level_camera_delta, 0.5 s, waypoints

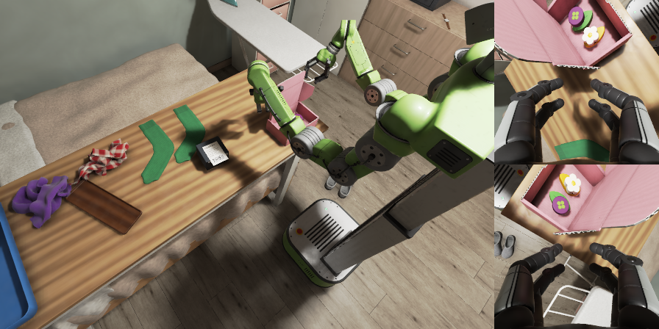R 371 845 1059, -38 92 -10, -91 -34 25, 40, tips 18 -28 147, 18 28 146, -18 28 147, -18 -28 146. L 122 846 860, 19 92 35, 4 35 -94, 40, tips 19 28 147, 18 -28 147, -18 -28 147, -18 28 147. Base. Camera 1057, 5 85 53, 100 -5 0

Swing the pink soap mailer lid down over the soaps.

R500512500497506501499t500499500i500499500m500500500r500500500 L501512498501494497501t500500500i500500500m500500500r500500500 B500500500
